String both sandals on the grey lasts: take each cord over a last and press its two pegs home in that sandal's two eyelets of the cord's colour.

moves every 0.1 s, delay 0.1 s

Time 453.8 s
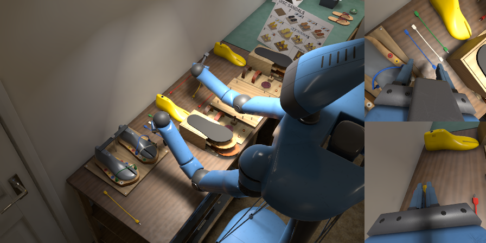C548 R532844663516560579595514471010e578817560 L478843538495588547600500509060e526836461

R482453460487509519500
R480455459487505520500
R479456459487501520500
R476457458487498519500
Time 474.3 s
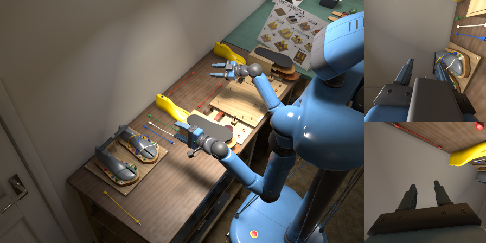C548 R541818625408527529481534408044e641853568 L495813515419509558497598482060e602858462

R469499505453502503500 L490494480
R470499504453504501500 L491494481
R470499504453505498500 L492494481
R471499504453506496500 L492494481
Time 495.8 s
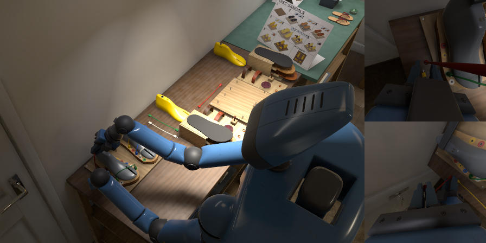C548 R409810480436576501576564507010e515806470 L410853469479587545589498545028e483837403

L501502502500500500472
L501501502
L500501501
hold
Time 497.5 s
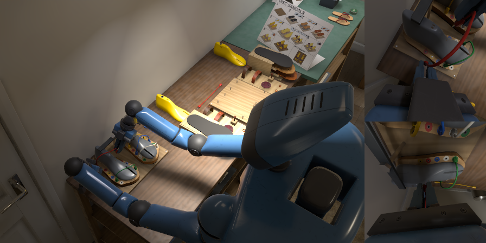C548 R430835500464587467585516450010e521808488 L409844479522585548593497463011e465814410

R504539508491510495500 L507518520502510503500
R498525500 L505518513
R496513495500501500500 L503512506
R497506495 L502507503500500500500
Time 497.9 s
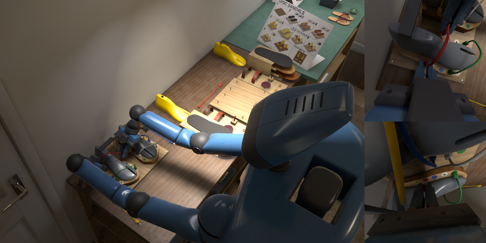C548 R432849504466585460579503438010e524810493 L411850486526584547587501451011e463807415

R499503497
L501501501
R500501500
hold
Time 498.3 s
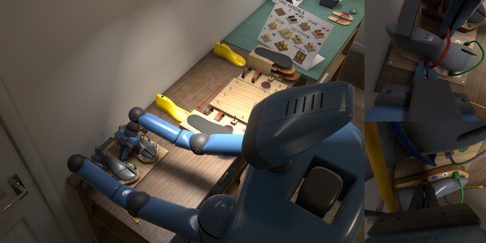C548 R432851502466585460579503438010e524810492 L412851487526584547587501450011e464806416

L500501499
hold
hold
hold
R500502500498500501500 L500502500502500500500
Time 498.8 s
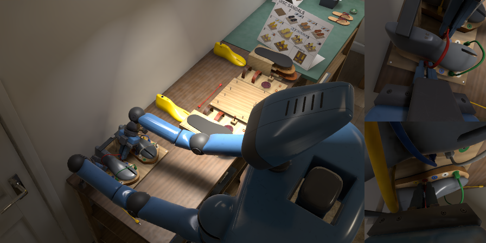C548 R432851502466585460579503438010e524810492 L412851487526584547587501451011e464807416

R500504500497500502500 L500503500503500499500
R500505500 L500505500
R500506500 L500506500
R500506500 L500506500
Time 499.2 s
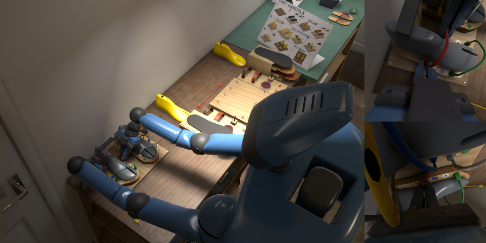C548 R431851503464583458578502438010e524811493 L412852487527583549587501451011e464807415

R501506500 L500506499
R501505500 L500505499
hold
hold
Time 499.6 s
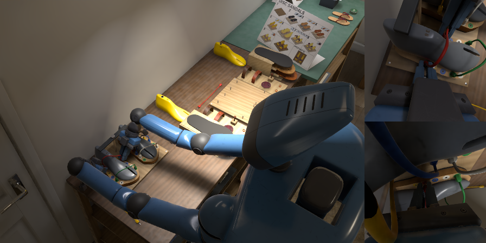C548 R431853502463583458578503438010e524811493 L412853487527582550587502451011e464807415

R500511499502500496500 L500511500495500501500
R500517499505500494500 L501517501492500503500
R500518499504500495500 L501519500493500502500
R500519500502500496500 L500519500
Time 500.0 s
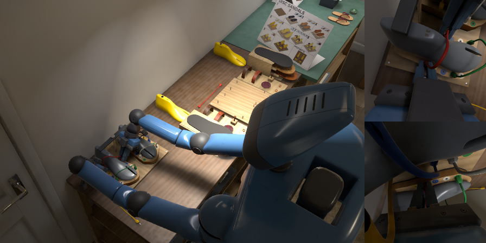C548 R431854502466585460579503438010e523809492 L412855487525585546587502450011e464806417

R500519500 L500519500
R500518500
L500518499497500500500
R500514500 L500517499
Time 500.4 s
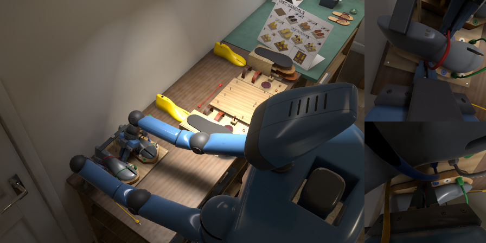C548 R431856502467586462578503438010e522808492 L412856487524586545587501450011e463804417

R500507500500500498500 L500510499498500500500
R500501500500500499500 L500504499500500500500
R501499500 L500502499
R501499500500500500500
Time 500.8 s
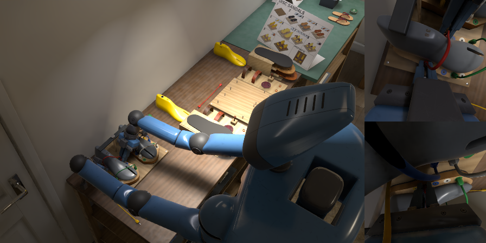C548 R431856502467586461579502438010e523809492 L412856487524586545587501450011e464807417

hold
hold
R500499500500500500510 L500502499500500500510
R500499500500500500504 L500502499500500500504
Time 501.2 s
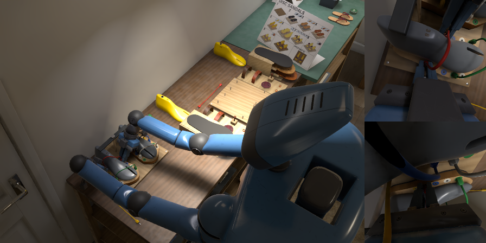C548 R431856502467586461579502438010e523810491 L412856487524586545587501450011e464807417

hold
hold
hold
hold
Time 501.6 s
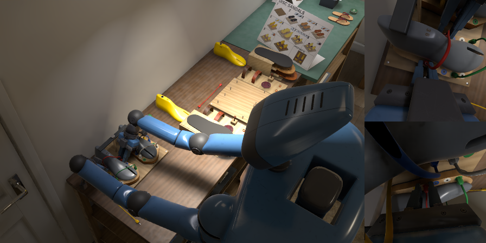C548 R431855502467586461579502438020e523809491 L412856487525586545587501450014e464806417

hold
hold
R501498500501500499500 L500498500498500501500
R501492500501500497500 L500491500496500501500
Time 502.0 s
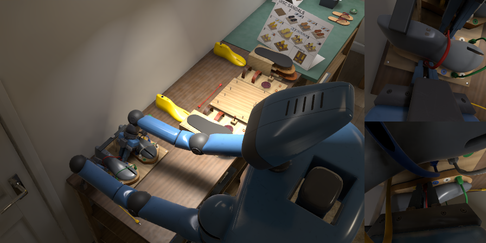C548 R431855502467586461579502438014e523809491 L412856487524586544587501450015e464807417

R500491500501500496493 L500488501497500501493
R500495500 L501493500498500501500
hold
hold
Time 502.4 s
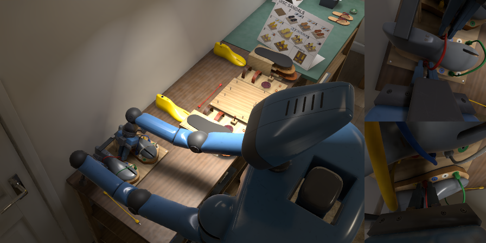C548 R431852502471588463579500438014e521806492 L412852487523588541587500450013e464805418

hold
hold
R500505500 L500505500
R500512500501500499500 L500511500499500500500
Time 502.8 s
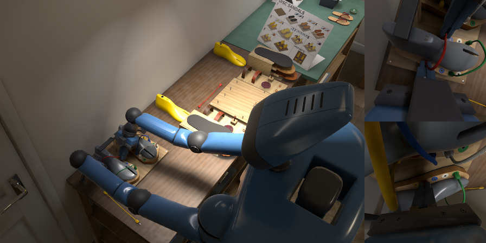C548 R431852502471588463579500438005e521806491 L412852487523588541587500450005e464805418

R500516500501500498500 L500516500498500500500
R501521499500500497500 L501522500497500499500
R500525500500500496500 L500525500496500499500
R500527499 L500527500
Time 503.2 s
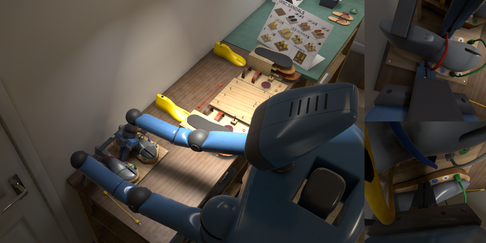C548 R432854502471588463578500438006e520804492 L412853487522589540587500450007e463802419

R500528499 L501528500496500498500
R500528499500499495500
R500528499501499495497 L501528501496500498497
R500528498501500495500
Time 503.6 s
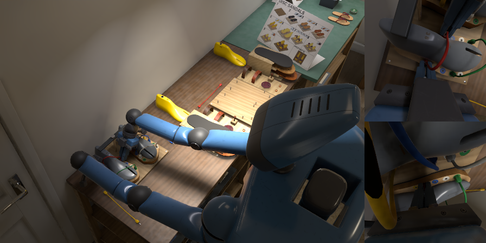C548 R432854503471588463579500438007e519801492 L412854487522589540587501451007e463800419

R499520498500500497500 L501521501497500499500
R499507498499500499507 L501507501499500499500
R499500498499500500510 L501501502500501499510
R499501497500499500513 L502501502
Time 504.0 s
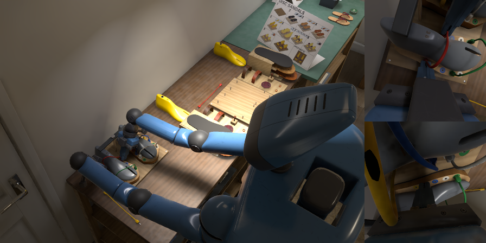C548 R432854503471588463578500438003e521805492 L412853487523588541587500451003e464804418

L502500502
hold
hold
R500501501 L500502500
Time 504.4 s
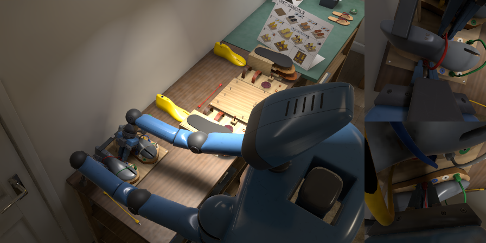C548 R432853502471588463579500439016e521807491 L412853487523588541587500450016e464805418

hold
hold
hold
hold
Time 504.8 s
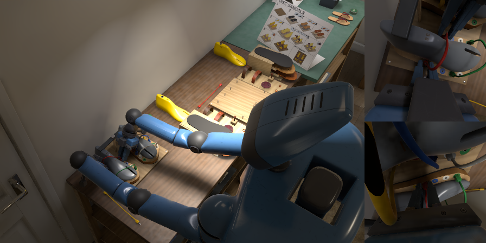C548 R431853502471588463579500439016e521806491 L412853487523588541587500450016e464805418

hold
R503495503499501500500 L498495497
R505487507500500500500 L495488492
R504473507509494502500 L492480483500498500500
R500461503520487505500 L491477475500496499500
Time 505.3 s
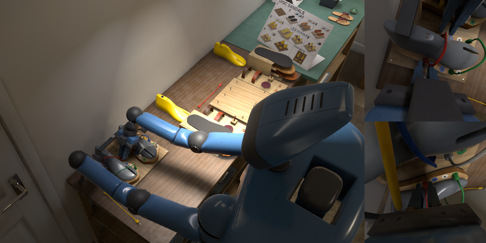C548 R432851504471588462579500438016e522807492 L411851486523588541587500450016e464805417

R493458493529481507500 L491483470499494499500
R486460485535478507509 L492490471498492499514
R482464478538477507500 L493497471498491499500
R481469473538477507518 L494501472499490499529
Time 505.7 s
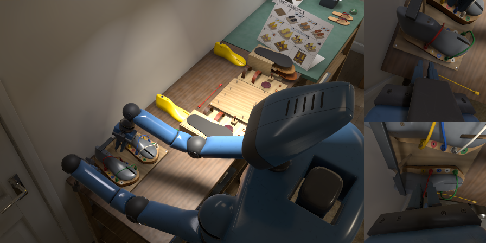C548 R430833502468594492590528466016e519808483 L407843474520589541591498458016e463810411

R480478469538477506500 L495504472499489499500
R479486466538477505528 L495506471499488500539
R480498465538478503500 L495508468499486500500
R482511464538479502500 L495510465499484500500
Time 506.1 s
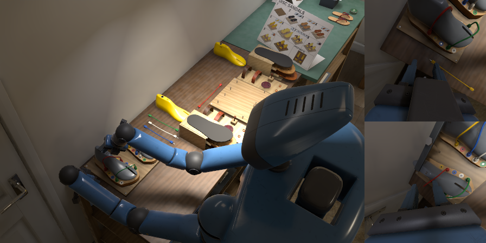C548 R421822489455584531589541520043e517812465 L405843461514589543597497474050e464818404

R485529465536481500500 L495512463500482500500
R490545467532483498500 L495514462501480501500
R497553470525487497500 L496514465501480501500
R502554474518490498500 L497513469502482501500
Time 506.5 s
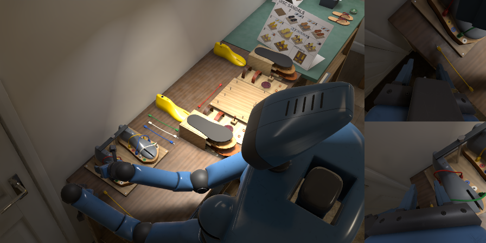C548 R414833473442560555576517562044e524822450 L402848445501589545600498502060e470829394

R504546480512492499500 L497510476502485502500
R504535486507494500500 L498508483501489501500
R502522491503496500500 L499505489500494501500
R501513495502498500500 L500504494500497501500
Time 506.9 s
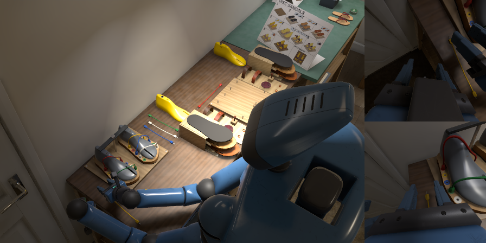C548 R415852464436549558568502573044e531830445 L401852434489588546597499525060e476837387

R501506497 L500502497
R501504499 L500502498500499500500
hold
R500502500 L500501500
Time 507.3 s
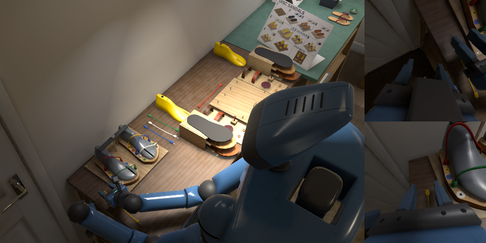C548 R416856462435548558567500575044e532831444 L401853432486588546596500528060e478838386

hold
hold
hold
R499507501500500500482
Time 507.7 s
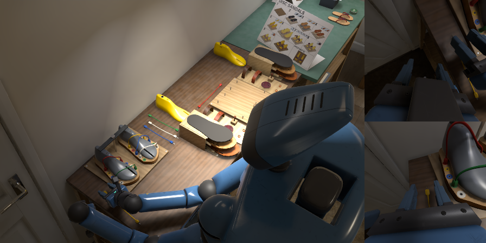C548 R416856462435548558567500575044e532831444 L401853432486588546596500528060e478838386

R498513503
R498516503500499499500
R499515502
R500511501
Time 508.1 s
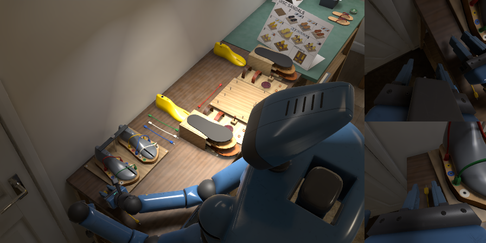C548 R415861463435549558566500575026e532830445 L401853432486588546596500528060e478838386

R500507500
R500504500
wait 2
R500501500500500500474
hold
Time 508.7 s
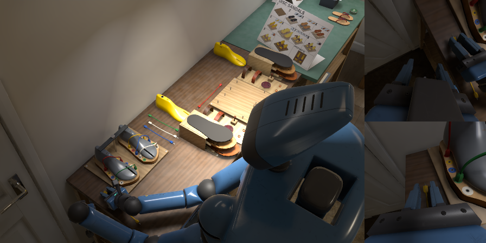C548 R415864463435549558566500575026e532830445 L401853432486588546596500528060e478838386

hold
hold
hold
hold
hold
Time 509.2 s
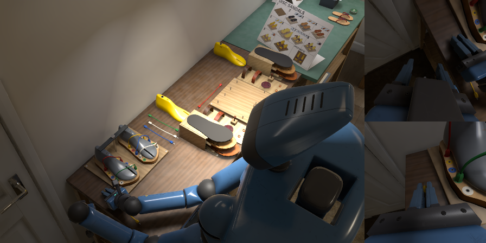C548 R415864463435549558566500575011e532830445 L401853432486588546596500528060e478838386

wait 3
R501497500 L502503502500494498500
R500491501498501501500 L504505506500488496500
R499475506489506504500 L509507512498487497500
R498459513478512508500 L514506518497489498500
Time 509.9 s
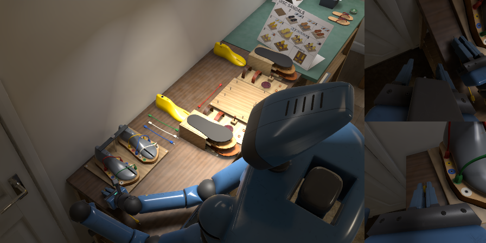C548 R415862463435549557566501575010e532830445 L402854433485588545593497537060e479839387

R496446518469515511500 L516503522497495500500
R495440520465515512500 L517500524498503502500
R494436520467512514500 L518498524500508502500
R494437519472509514500 L517497523502510502500
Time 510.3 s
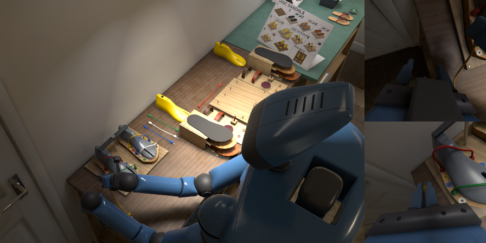C548 R413839471437562546576540551010e527825451 L408855442482590540590499544060e483841392

R495445516478506513500 L515496521503509501500
R496455513484504511500 L513496517502508501500
R498471509490502507500 L509498511501506501500
R499483505495501504500 L505499506501503500500
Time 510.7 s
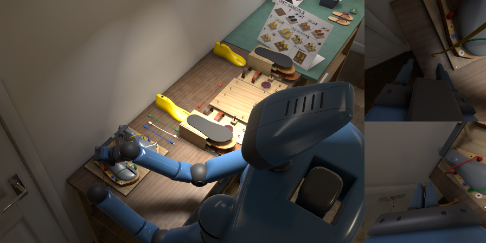C548 R411814478429563531570567524010e521819459 L415853451485588544595500531060e485842394

R499493502498501502500 L502500503
R500497501 L501500502501501500500
R500500500500500501500
hold
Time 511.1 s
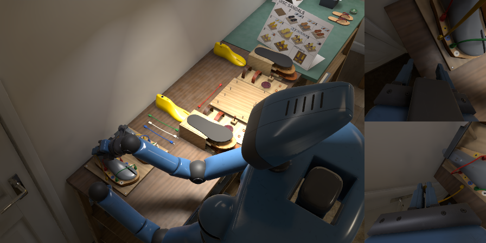C548 R410809479427562528567571520010e520817460 L416853453487588546596500528060e486841395

hold
hold
hold
hold
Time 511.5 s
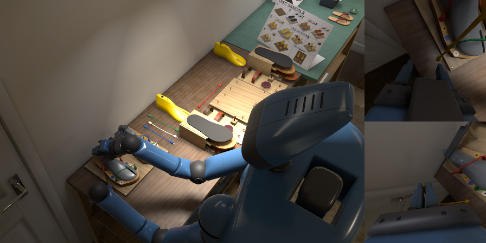C548 R410809479426561528567572520010e521818460 L416852453487588546596500528060e486841395

hold
hold
hold
hold
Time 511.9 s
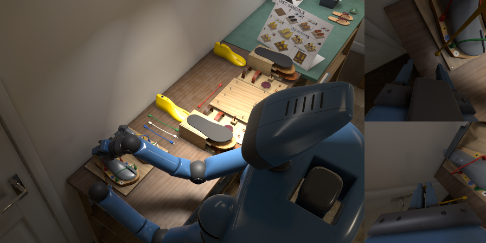C548 R410809479426561528567572520010e521818460 L416853453487588546596500528060e486842395

hold
hold
hold
hold
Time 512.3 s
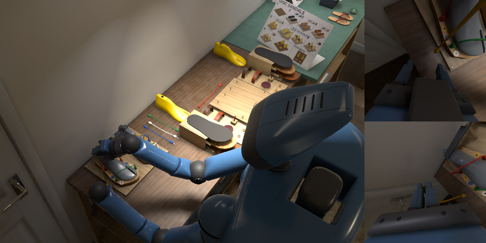C548 R410809479426561528567572520010e521818460 L416853453487588546596500528060e486841395

hold
hold
hold
hold
